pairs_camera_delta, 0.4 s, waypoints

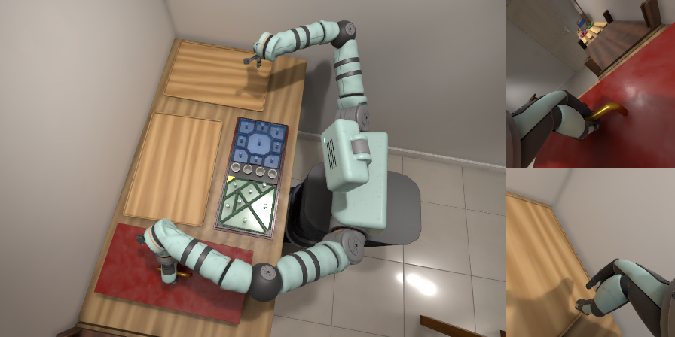R 17 -431 1039, -3 31 95, -19 -94 30, 14, tips 13 21 105, 12 58 106, 5 37 62. L -250 325 820, -3 31 95, -7 -95 31, 0, tips 12 -39 103, 18 -42 105, 4 -40 103. Base. Camera 978, 3 -31 -95

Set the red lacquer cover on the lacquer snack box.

R: position x=+1 y=+0 z=+0 grip=-1 thumb thumb_x=+0 thumb_y=+0 thumb_z=+0 index index_x=+0 index_y=+0 index_z=+0 middle middle_x=+0 middle_y=+0 middle_z=+0 | L: position x=+11 y=-36 z=-72 rotation rx=-0.3 ry=+0.6 rz=+2.8 thumb thumb_x=+6 thumb_y=-25 thumb_z=-14 index index_x=-2 index_y=+20 index_z=-11 middle middle_x=+0 middle_y=+8 middle_z=-5 | base forward=+0 left=+0 turn_left=+0.0
